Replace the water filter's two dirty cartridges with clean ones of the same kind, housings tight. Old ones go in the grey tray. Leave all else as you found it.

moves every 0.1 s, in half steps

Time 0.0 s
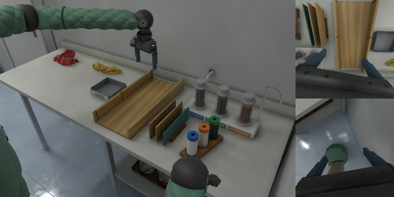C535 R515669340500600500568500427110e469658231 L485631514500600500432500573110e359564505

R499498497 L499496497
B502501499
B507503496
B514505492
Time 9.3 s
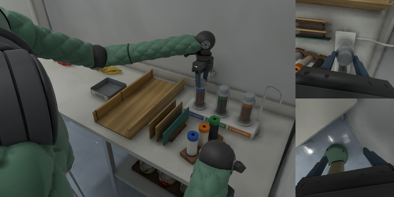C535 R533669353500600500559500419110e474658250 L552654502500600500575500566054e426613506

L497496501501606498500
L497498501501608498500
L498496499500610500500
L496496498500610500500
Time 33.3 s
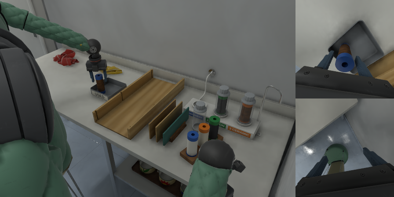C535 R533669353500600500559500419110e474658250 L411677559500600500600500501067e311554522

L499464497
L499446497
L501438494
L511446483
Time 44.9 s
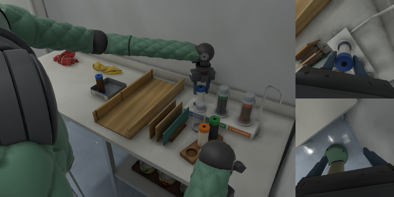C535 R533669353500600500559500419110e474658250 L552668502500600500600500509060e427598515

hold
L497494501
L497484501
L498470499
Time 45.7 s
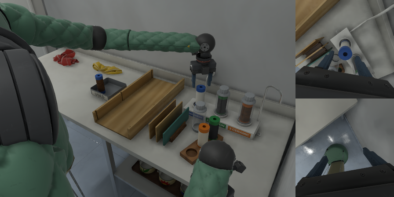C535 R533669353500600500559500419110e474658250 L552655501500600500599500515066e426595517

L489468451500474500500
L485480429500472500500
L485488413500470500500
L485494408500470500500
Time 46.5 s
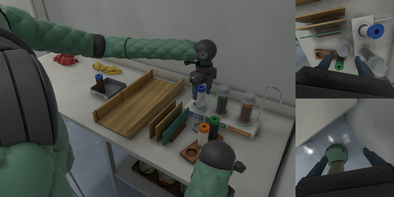C535 R533669353500600500559500419110e474658250 L547651472500600500584500554066e427603513

L494500486499486502500
hold
L497496501
hold
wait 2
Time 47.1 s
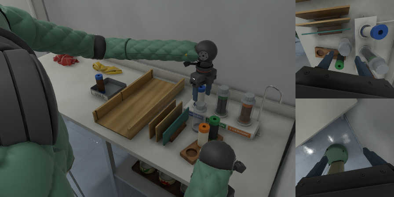C535 R533669353500600500559500419110e474658250 L546652470500600500582501558066e427604512

L497514501e505500498
L497530501501500498500
L496542500
L496548500
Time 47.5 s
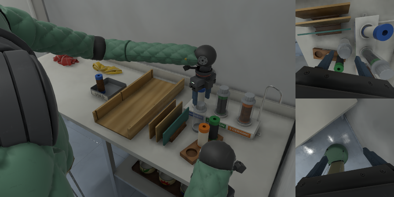C535 R533669353500600500559500419110e474658250 L546658471500600500582500558066e426605511

L497540501
L497530501
L497516501
hold
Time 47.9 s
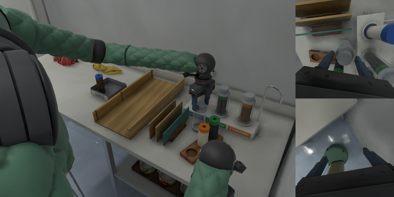C535 R533669353500600500559500419110e474658250 L546665471500600500582500558066e426608510

hold
L496496498500500500460
L496496498500500500460
L497496501500500500460
L497496501500500500460
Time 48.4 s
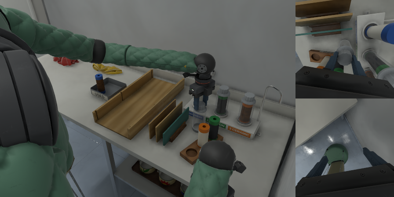C535 R533669353500600500559500419110e474658250 L546665471500600500582500558041e426608510

L497498501500500500490
L498498499500500500490
L497498501500500500490
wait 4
L496482500
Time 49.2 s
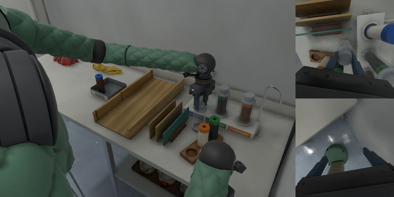C535 R533669353500600500559500419110e474658250 L546665471500600500582500558041e426608510

L496464500
L498438499
L498416499
L497400501500498500500
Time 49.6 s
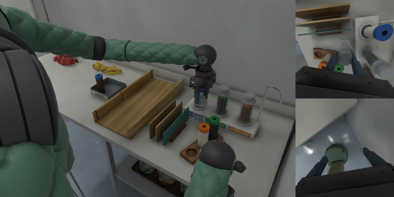C535 R533669353500600500559500419110e474658250 L546653471500600500582500558041e427604512

L498396504500496500500
L498398508498492499500
L501398519500488500500
L504408536500488500500
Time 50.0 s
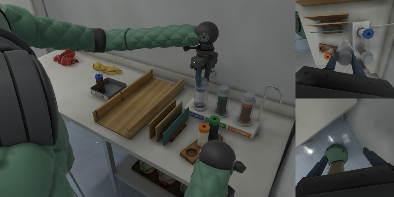C535 R533669353500600500559500419110e474658250 L546631473500600500578500562041e429596515

L506420553500488500500
L508448572500486500500
L511472587500486500500
L511490591500486500500
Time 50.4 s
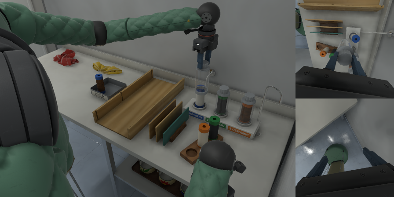C535 R533669353500600500559500419110e474658250 L549620488500600500571501570041e429589519

L510498584501488498500
L507506560501488498500
L503508538501488498500
L501504516
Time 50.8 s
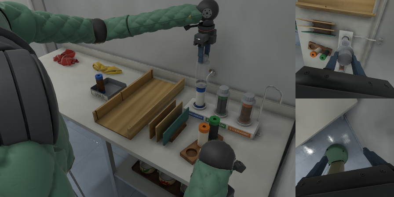C535 R533669353500600500559500419110e474658250 L552621502500600500565500576041e428587520

L498498504500498500500
hold
hold
L497502496
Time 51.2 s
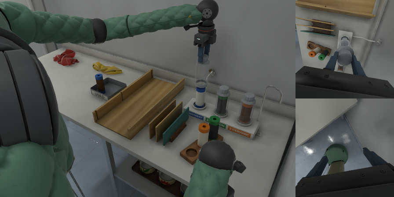C535 R533669353500600500559500419110e474658250 L552621502500600500564500577041e428587520

L497506496502500501500
L499516497
L499526497
L498544499
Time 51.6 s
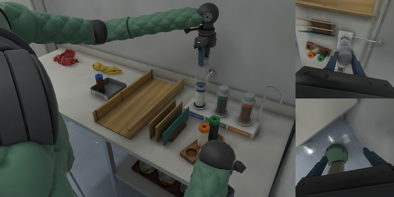C535 R533669353500600500559500419110e474658250 L552626502500600500564500577041e428589519

L497560501
L496576498
L496586498
L498570499
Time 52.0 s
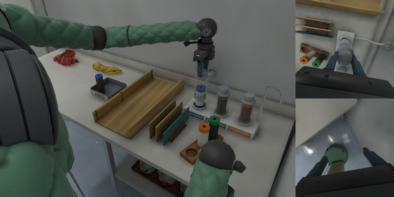C535 R533669353500600500559500419110e474658250 L552642502500600500564500577041e426595517

L497542501
L497516501
hold
L496496498
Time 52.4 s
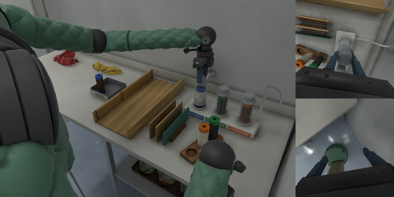C535 R533669353500600500559500419110e474658250 L552649502500600500564500577041e426598516

hold
hold
L498500499
L498502499498500499500
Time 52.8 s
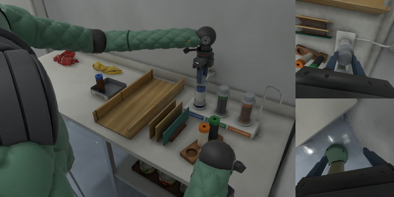C535 R533669353500600500559500419110e474658250 L552649502500600500564500577041e426598516

L498508499
L497510501
L496512498
L496512498
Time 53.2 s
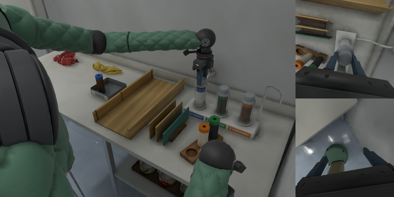C535 R533669353500600500559500419110e474658250 L552652502500600500564500577041e426599515

hold
hold
hold
hold
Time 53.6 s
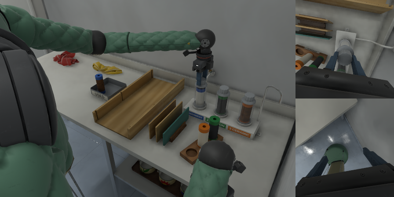C535 R533669353500600500559500419110e474658250 L552652502500600499564500577041e426599515

L498498499
L498494499
hold
L496494500
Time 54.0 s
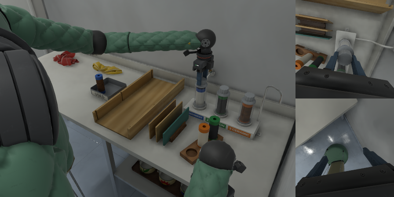C535 R533669353500600500559500419110e474658250 L552652502500600500564500577041e426599515

L496498500
L496504500
hold
L498500499
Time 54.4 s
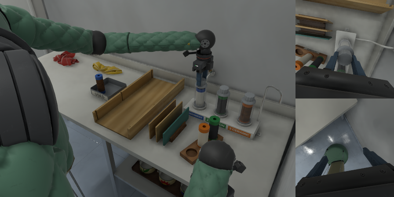C535 R533669353500600500559500419110e474658250 L552653502500600500564500577041e425599515

hold
hold
L498500499500542500500
L498500499500586500500
L498500499500604500500
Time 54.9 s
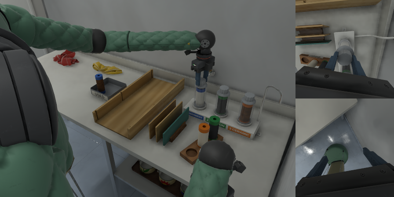C535 R533669353500600500559500419110e474658250 L552653502500600499585500553041e426597516

L498498499500602500500
L498498499501602498500
L498498499501602498500
L498498499501604498500
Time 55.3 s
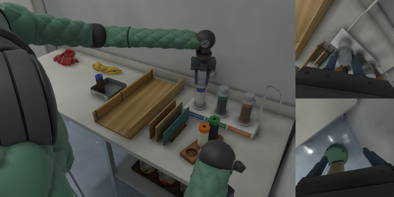C535 R533669353500600500559500419110e474658250 L552653502500600499598500480041e426591519

L498498499501604498500
L498496499501602498500
L498496499501602498500
L498496499501602498500
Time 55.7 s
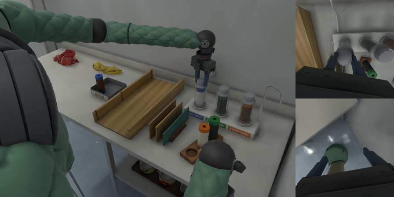C535 R533669353500600500559500419110e474658250 L552653502499600500556500417041e427586521

L498496499501604498500
L498496499499602497500
L498496499499604497500
L498496499499604497500
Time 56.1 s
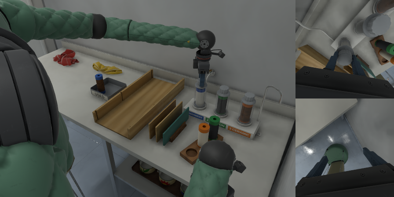C535 R533669353500600500559500419110e474658250 L551653502500600500482500402041e427582522

L498496499499602497500
L498496499499600497500
L498496499500602500500
L498496499500602500500
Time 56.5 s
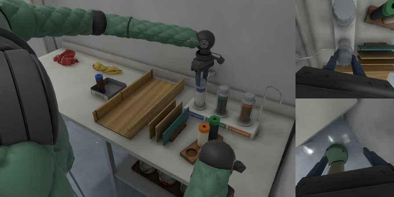C535 R533669353500600500559500419110e474658250 L552653502500600500418500442041e428578524

L498496499501602498500
L498496499501602498500
L498496499501602498500
L498496499501602498500
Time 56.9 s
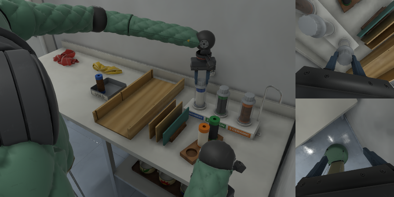C535 R533669353500600500559500419110e474658250 L552653502500600499401500515041e429574524

L498496499501604498500
L498496499501604498500
L498496499501602498500
L498496499501604498500
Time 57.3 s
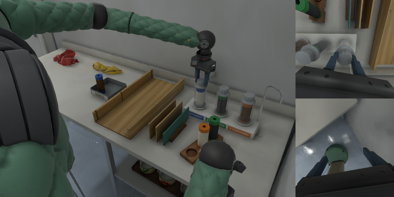C535 R533669353500600500559500419110e474658250 L552653502500600500441500581041e430571525

L498498499501594498513
L498498499500558500500
L498498499500520500500
hold
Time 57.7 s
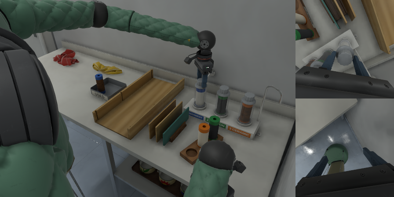C535 R533669353500600500559500419110e474658250 L552653502500600500483500598054e430569525

L496496500501492498500
L496496500501454498500
L496498498500412500500
L496498498500394500500
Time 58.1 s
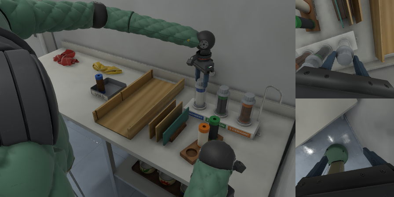C535 R533669353500600500559500419110e474658250 L552654502500600500450500587054e430571525

L498496499500392500500e509516491
L498496499500392500500
L498498499500392500500
L498498499500390500500
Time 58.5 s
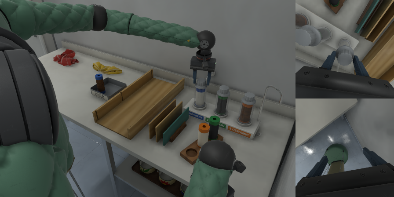C535 R533669353500600500559500419110e474658250 L552653502500600500403500522054e429574524

L498498499500390500500
L498496499501390498500
L496498498501392498500
L496496498500392500500
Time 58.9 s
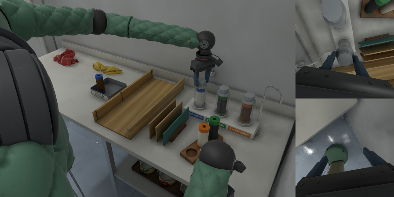C535 R533669353500600500559500419110e474658250 L552654502500600500418500443054e428578523

L498496499500390500500
L498498499500390500500
L496500498500392500500
L498496499500390500500
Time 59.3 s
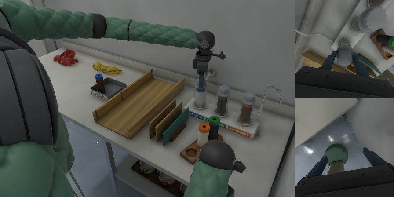C535 R533669353500600500559500419110e474658250 L552654502500600500486500401054e427582522

L498496499500390500500
L498498499500390500500e508518489
L498496499500390500500
L496498498500392500500
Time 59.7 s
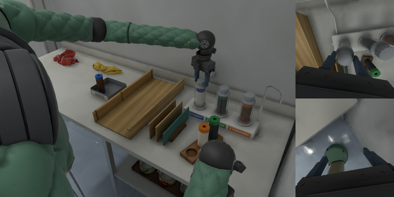C535 R533669353500600500559500419110e474658250 L552653502500600499565500424054e427586521

L496498498500392500500
L498496499500390500500
L498498499502390501500
L497498501502390501500
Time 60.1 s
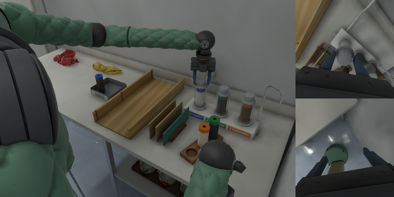C535 R533669353500600500559500419110e474658250 L552653502500600500600500496054e426592519

L497498501500392500500
L498496499500390500500
L498496499500396500500
L496498498500436500500
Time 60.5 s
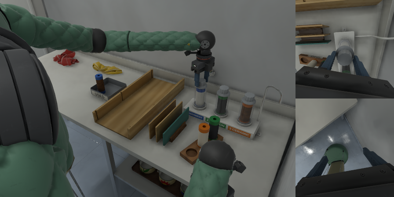C535 R533669353500600500559500419110e474658250 L552653502500600500573500569054e425598516

L496498498500476500500
hold
L498496499500500500460
L497498501500500500460
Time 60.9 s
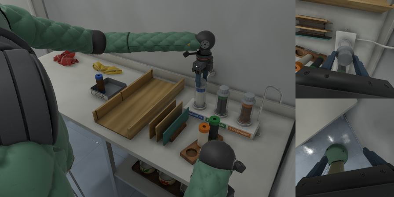C535 R533669353500600500559500419110e474658250 L552653502500600500565500576054e425599515

L497498501500502500460
L498498499500502500460
L498498499500500500490
L498498499500500500490
L498498499500500500490
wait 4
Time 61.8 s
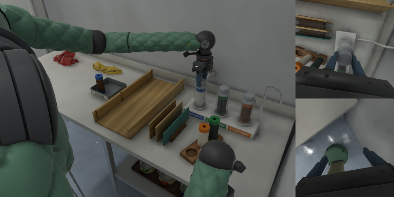C535 R533669353500600500559500419110e474658250 L552654502500600500565500576041e426599515

L498498499501546498500
L498498499501592498500
L498498499501610498500
L498498499501610498500
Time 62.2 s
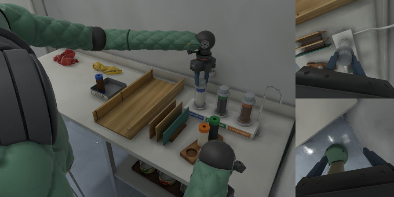C535 R533669353500600500559500419110e474658250 L552654502500600499595500530041e426595517

L498498499501608498500
L498498499501612498500
L498498499501610498500
L498498499501608498500
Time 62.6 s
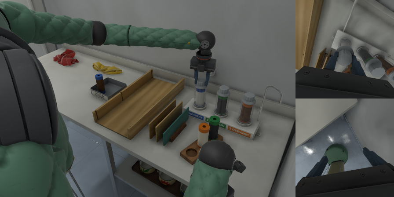C535 R533669353500600500559500419110e474658250 L552654502499600499587500451041e427589520

L498498499501610498500
L498498499501610498500
L498498499501610498500
L498498499499610497500
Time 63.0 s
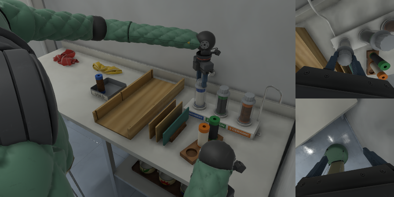C535 R533669353500600500559500419110e474658250 L552654502500600500522500402041e427584522

L498498499499608497500
L498498499498610499500
L498498499500612500500
L498498499500612500500
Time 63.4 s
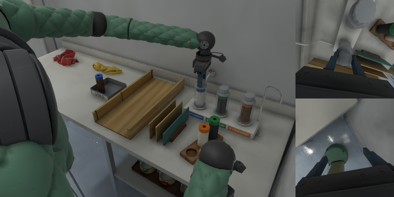C535 R533669353500600500559500419110e474658250 L552654502500600500444500417041e428579523

L498498499500612500500
L498498499500608500500
L498498499500610500500
L498498499500610500500
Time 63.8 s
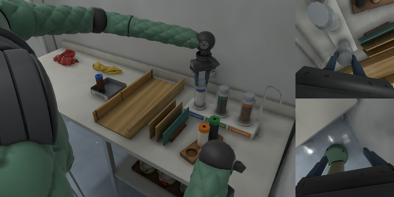C535 R533669353500600500559500419110e474658250 L552654502500600500401500486041e429575524

L498498499500612500500
L498498499500608500500
L498498499500608500500
L498498499500610500500
